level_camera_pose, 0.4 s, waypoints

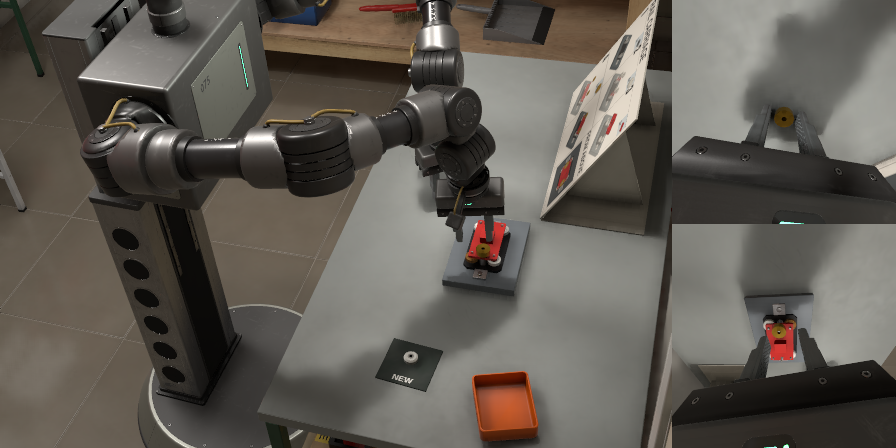R 122 1152 1194, 8 99 12, -99 6 13, 40. L 92 1252 1422, 0 100 0, 96 0 28, 35. Base. Camera 1268, -7 68 73, 99 10 0
R530788548508599512401506513040 L523813605500600500596500528035 B500500500

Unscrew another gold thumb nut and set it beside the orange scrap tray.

R535794553500600500409500541040
